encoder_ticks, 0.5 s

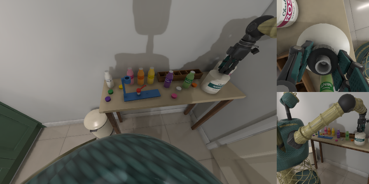R joints 130 30 46 84 -52 -75 124, 843 -203 184, 0 1 -100, -100 -3 0, 49. Torso joints 470. Base. Camera 119 38 536, 58 32 -75, 49 -87 0
3525,2385,2566,3004,1451,1196,3456,49,470,0,0,2048

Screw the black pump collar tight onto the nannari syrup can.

3524,2385,2565,3003,1451,1196,3455,63,470,0,0,2048
